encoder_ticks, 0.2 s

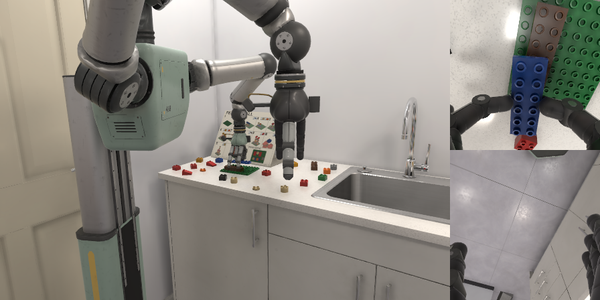R joints -33 144 40 120 -59 32 74, 462 -231 293, 0 0 -100, 0 100 0, 126, tips 0 -75 145, 23 74 147, 0 74 147, -23 74 147. L joints 100 32 112 103 62 3 33, 212 644 57, 1 -2 -100, 23 97 -2, 25, tips 0 23 130, 23 -88 139, 0 -19 131, -23 -87 140. Torso joints 860. Base. Camera 476 -904 468, -21 95 -22, 98 21 -3
1672,3691,2502,3416,1377,2416,2885,126,0,-75,145,23,74,147,0,74,147,-23,74,147,3191,2415,3326,3220,2757,2081,2421,25,0,23,130,23,-88,139,0,-19,131,-23,-87,140,860,0,0,2048

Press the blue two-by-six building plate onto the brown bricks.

1671,3692,2502,3415,1377,2416,2884,126,0,-75,145,23,74,147,0,74,147,-23,74,147,3166,2473,3316,3187,2779,2077,2329,10,0,12,124,23,-84,142,0,-2,122,-23,-85,142,860,0,0,2048
